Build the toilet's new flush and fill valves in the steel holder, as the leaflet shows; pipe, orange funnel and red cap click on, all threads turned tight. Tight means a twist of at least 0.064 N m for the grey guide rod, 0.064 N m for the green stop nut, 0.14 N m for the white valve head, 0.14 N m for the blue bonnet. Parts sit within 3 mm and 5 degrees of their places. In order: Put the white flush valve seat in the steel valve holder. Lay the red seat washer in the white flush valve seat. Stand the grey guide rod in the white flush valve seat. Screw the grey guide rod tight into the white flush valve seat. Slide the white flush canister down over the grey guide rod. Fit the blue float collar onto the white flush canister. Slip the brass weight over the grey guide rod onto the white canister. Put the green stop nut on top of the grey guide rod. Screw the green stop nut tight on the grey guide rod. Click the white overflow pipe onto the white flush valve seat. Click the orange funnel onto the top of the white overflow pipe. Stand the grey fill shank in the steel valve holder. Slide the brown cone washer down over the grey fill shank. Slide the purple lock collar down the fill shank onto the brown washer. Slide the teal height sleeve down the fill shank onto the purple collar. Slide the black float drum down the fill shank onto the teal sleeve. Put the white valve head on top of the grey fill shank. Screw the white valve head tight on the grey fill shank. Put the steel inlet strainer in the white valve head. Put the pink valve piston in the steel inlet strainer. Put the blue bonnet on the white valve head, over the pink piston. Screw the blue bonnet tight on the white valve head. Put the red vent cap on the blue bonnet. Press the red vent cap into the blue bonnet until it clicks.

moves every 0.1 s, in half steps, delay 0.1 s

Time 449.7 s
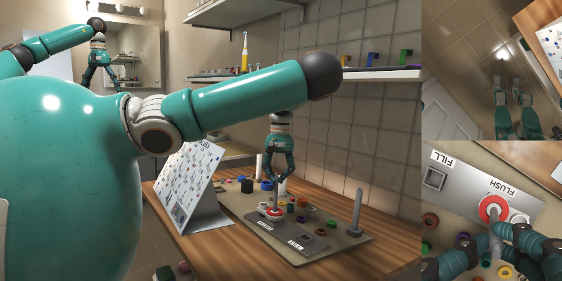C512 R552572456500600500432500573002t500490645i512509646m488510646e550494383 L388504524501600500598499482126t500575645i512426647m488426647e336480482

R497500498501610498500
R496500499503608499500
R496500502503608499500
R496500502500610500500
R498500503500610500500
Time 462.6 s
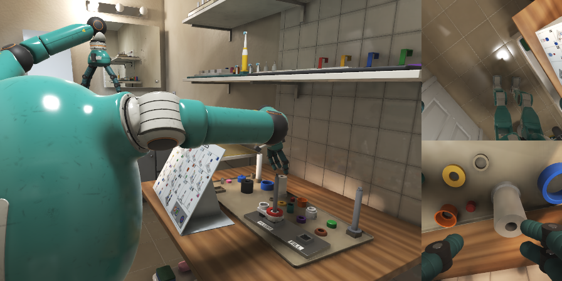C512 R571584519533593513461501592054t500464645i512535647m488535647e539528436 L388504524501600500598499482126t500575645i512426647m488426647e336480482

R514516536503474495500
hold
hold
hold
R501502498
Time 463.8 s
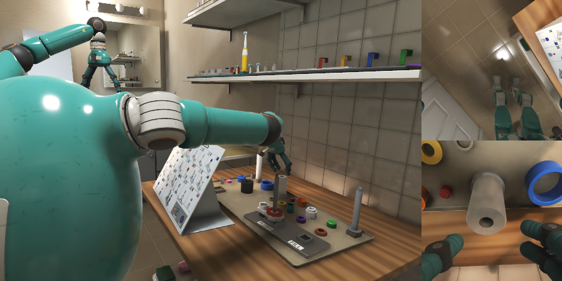C512 R572586521534593517455500589054t500464645i512535647m488535647e537530438 L387504524501600500598499482126t500575645i512426647m488426647e336480482

R499518487
R499530487
R499536494
R500534500
R500528500
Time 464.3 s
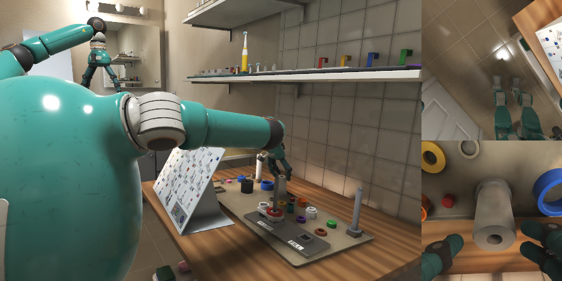C512 R572593519533593516455500589054t500464645i512535647m488535647e538533436 L388504524501600500598499482126t500575645i512426647m488426647e336480482

hold
R501504498
hold
R500500500
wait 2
R499498502
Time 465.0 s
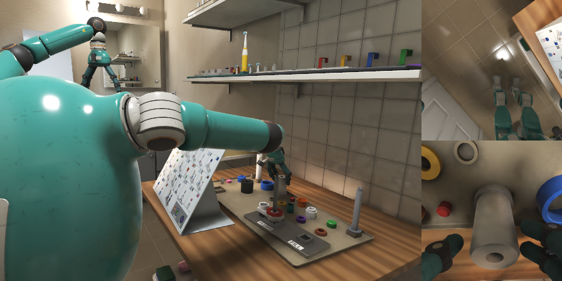C512 R572595519533593517455500589054t500464645i512535647m488535647e538534436 L387504524501600500598499482126t500575645i512426647m488426647e336480482

hold
R500498500
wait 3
Rt500505500i500495500m500495500
hold
Rt500505500i500495500m500495500
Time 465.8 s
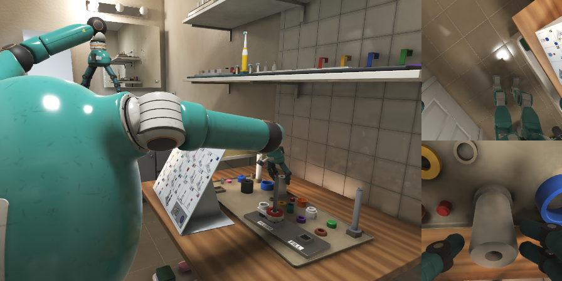C512 R572595519533593517455500589046t500468645i512531647m488531647e538534436 L387504524501600500598499482126t500575645i512426647m488426647e336480482

Rt500505500i500495500m500495500
Rt500505500i500495500m500495500
Rt500505500i500495500m500495500
Rt500499500i500495500m500499500
Rt500502499i500498499m500498499
Rt500508498i500496499m500494499
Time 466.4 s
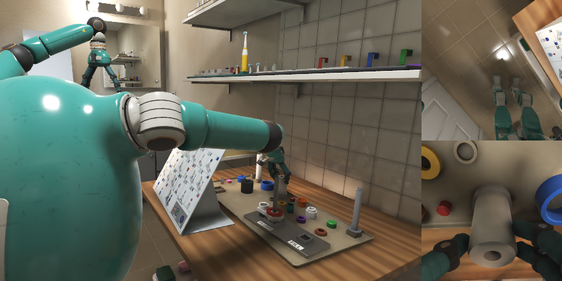C512 R572595519533593517455500589038t500472645i512526646m488527647e538534436 L387504524501600500598499482126t500575645i512426647m488426647e336480482

Rt500514497i500493498m500491498
R500498500t500514496i500491498m500490498
R500494500t500514496i500490497m500489497
R498484496
R495470489
R490456476502498501500
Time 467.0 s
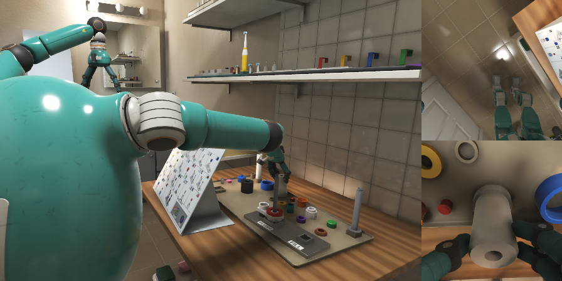C512 R572591518534593517455500589036t500474645i512526646m488527646e539533434 L387504524501600500598499482126t500575645i512426647m488426647e336480482

R485446458500496500500
R479444445500496500500
R475446437500496500500e537458431
R474448432499494502500
R471448428499494502500
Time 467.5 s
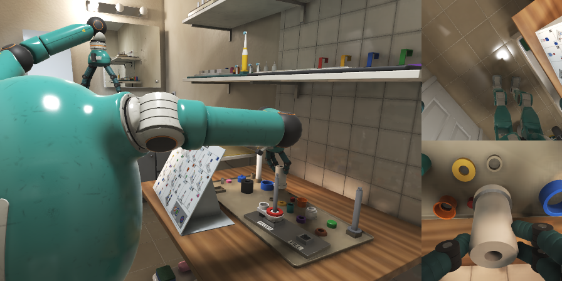C512 R567578505533592519452500587036t500474645i512526646m488527646e549523417 L387504524501600500598499482126t500575645i512426647m488426647e336480482

R472456433499494502500
R478460442
R483472460499498502500
R492486483
hold
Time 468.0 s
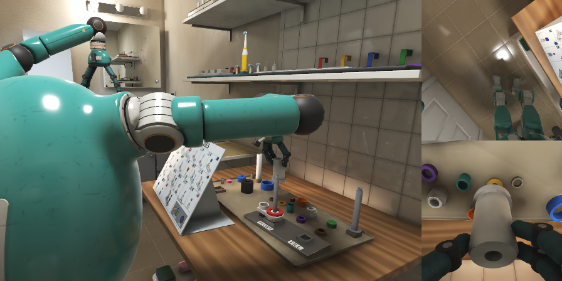C512 R561567490532593520448500585036t500474645i512526646m488527646e553514404 L387504524501600500598499482126t500575645i512426647m488426647e336480482

hold
hold
B502502496
B509509485
B518517470
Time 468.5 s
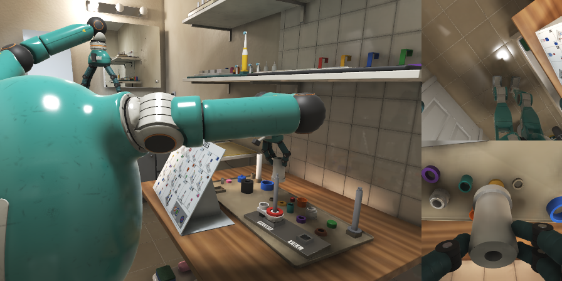C512 R562567488532593519450499586036t500474645i512526646m488527646e552514403 L389503525501600501598500480126t500575645i512426647m488426647e336480485

B525523459
B528525456
B526523460
B518517470
B508508485
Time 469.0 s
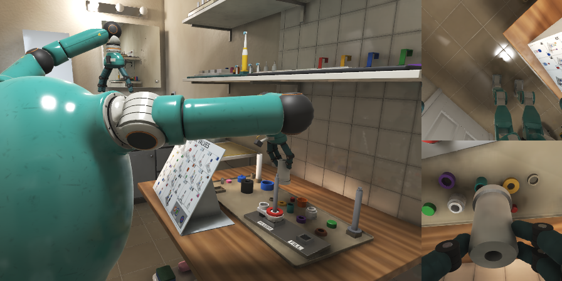C512 R565568483534593514463500593036t500474645i512526646m488527646e543514398 L399504545501600500594499466126t500575645i512426647m488426647e342480511

hold
hold
hold
hold
hold
